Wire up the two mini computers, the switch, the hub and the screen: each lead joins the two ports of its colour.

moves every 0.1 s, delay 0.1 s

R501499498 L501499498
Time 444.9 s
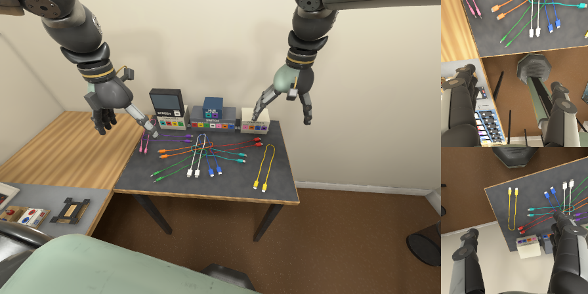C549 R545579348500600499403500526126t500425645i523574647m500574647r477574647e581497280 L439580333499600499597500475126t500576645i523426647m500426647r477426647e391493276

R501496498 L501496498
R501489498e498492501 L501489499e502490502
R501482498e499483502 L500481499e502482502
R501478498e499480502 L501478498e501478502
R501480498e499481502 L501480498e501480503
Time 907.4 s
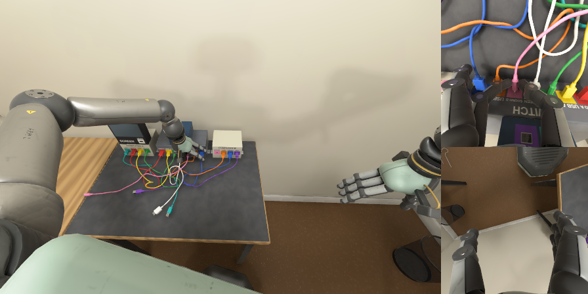C549 R604609298500600499403500525126t500425645i523574647m500574647r477574647e636517234 L461664379507598520400506505009t500515644i523422645m500488646r477413641e403559324

Lt500504500m500496500
Lt500504500
Lt500504500
Lm500497501
Lt500504501
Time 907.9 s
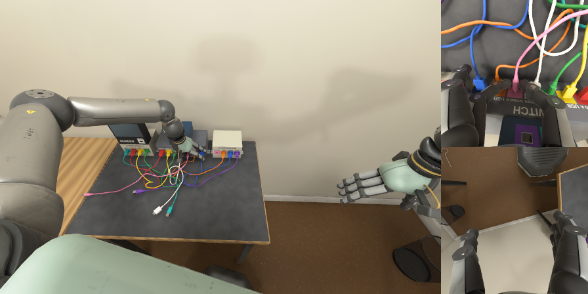C549 R604609298500600499403500525126t500425645i523574647m500574647r477574647e636517235 L461664379507598520400506505013t500517643i523421644m500487646r477414642e403559324

Lm500496501
L499500499500501500500
L499502499500503503500t500505502
L498503499501504506500
L498503500501503504500m500497501
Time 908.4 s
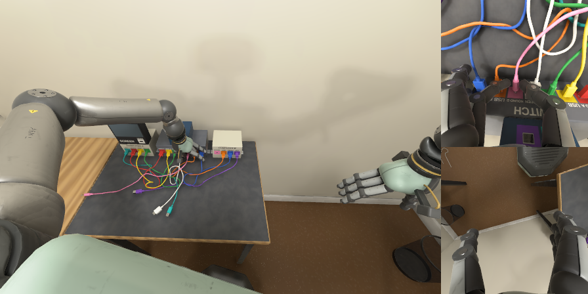C549 R604609298500600499403500525126t500425645i523574647m500574647r477574647e636517235 L461664379505598520400503508014t500517643i523421644m500486646r477414642e404559325

hold
hold
Lm500496502
Lt500504502i500477485m500497502r500485488
L497503500t500499502m500502501r500483487
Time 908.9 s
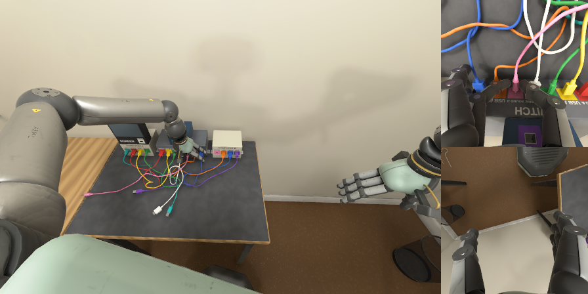C549 R604609298500600499403500525126t500425645i523574647m500574647r477574647e636517235 L461664379503598521401501510014t500517643i523420644m500486646r477414642e405559326

L496505500t500498502m500503501
Lt500498501m500504500
Lt500502501m500501500
Lt500489495i500502502m500521489r500501500
L498502500t500476486i500506505m500539473r500504503
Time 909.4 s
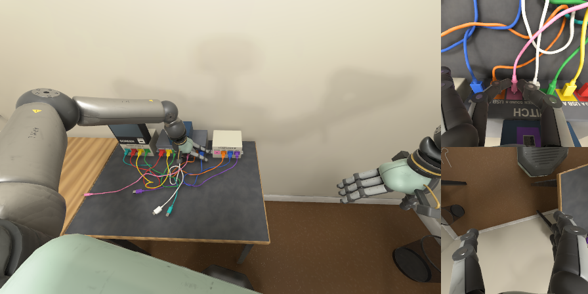C549 R604609298500600499403500525126t500425645i523574647m500574647r477574647e636517235 L460665379503598521401501510008t500513644i523398629m500488647r477398630e405559326

L499500504500502500500t500467477m500548458r500506505
L500497508500504500500t500469479i500506505m500547460r500506505
L500496512501504500500t500469479i500506505m500548460r500506505
L501497514t500470480i500507505r500507505
L502497516502501499500t500470481i500507505r500507504
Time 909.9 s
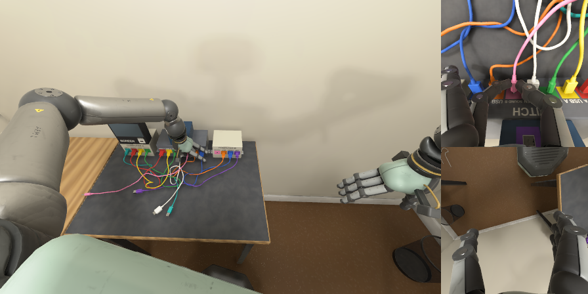C549 R604609298500600500403500525126t500425645i523574647m500574647r477574647e636517235 L460665381504598519401501515004t500510642i523406636m500489645r477406636e406559327

L501497517i500504503m500548460r500507504
L501498514t500470481i500504503r500507504
L501498513i500502501r500507504
L501499505i500501500r500507504
L500499497
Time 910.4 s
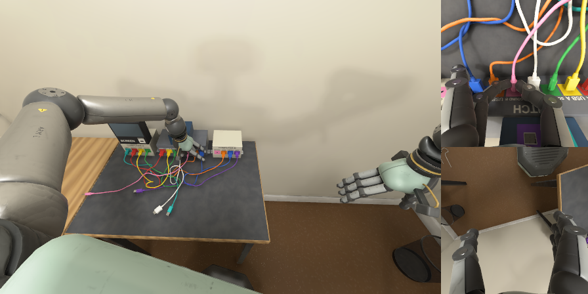C549 R605609299500600499403500525126t500425645i523574647m500574647r477574647e636517237 L460665383504598519401501516003t500510642i523414642m500489645r477416642e407559328

L500499496
hold
L501499497
hold
hold
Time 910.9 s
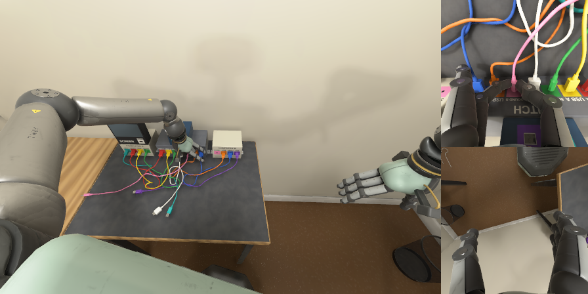C549 R604609298500600499403500525126t500425645i523574647m500574647r477574647e636517234 L460665380504598521401501515004t500510642i523417644m500489645r477418643e405559325

L500499499t500478487i500489493m500539473r500497498
L500499500t500494498i500485489m500515493r500493496
L500497500t500507502m500496500r500486491
L500493499500500500500t500509503i500492494m500493501r500487491
L499484494500498500500t500509503i500494495m500493501r500487490
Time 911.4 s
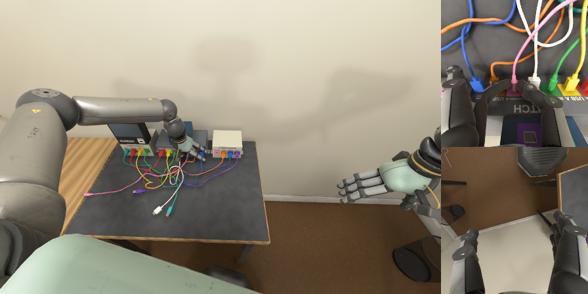C549 R604609298500600499403500525126t500425645i523574647m500574647r477574647e636517235 L460664381504598521401501515009t500514643i523407637m500487646r477408638e405559325

L494476488500496500500t500506502i500496497r500491493
L478475481500490500500t500502500i500496497m500498500e478487488
Re499498503 L461479476499484500500m500501500e468488480
L450488474499480500500i500496496m500501500
L447495475499477500500i500496496
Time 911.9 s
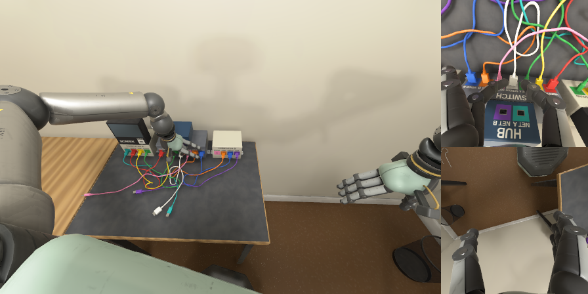C549 R604610298500600499403500525126t500425645i523574647m500574647r477574647e636517235 L448653372500598521400501497020t500520645i523402633m500482647r477397629e394554319

L447498476499476500500
L447499475499474500500i500498498
L446500474499473500500
L447500475499472500500
L447500476499472500500
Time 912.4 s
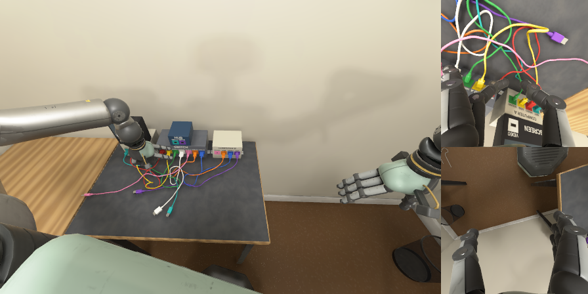C549 R604610298500600499403500525126t500425645i523574647m500574647r477574647e636517235 L419653359491598517413501451020t500519645i523404635m500483647r477397629e376555301

L446500476499471500500
L446500475500471500500
L447500476500472500500
L446500476499473500500
L447501476499474500500
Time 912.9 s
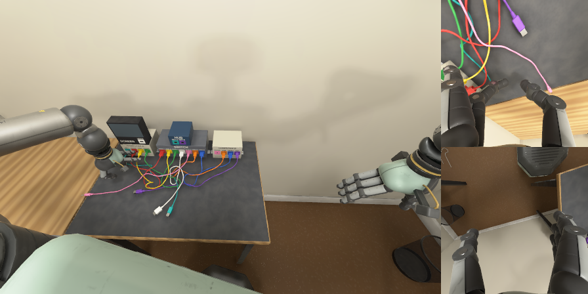C549 R605610298500600499403500525126t500425645i523574647m500574647r477574647e637517235 L389653347484598510451501413020t500519645i523404635m500483647r477397629e366557283

L446502475500475500500e491505470
L447506476500477500500e493506473
L453517478500479500500e496504482
L461528482500482500500e499502494
L474534488500488500500e501502505
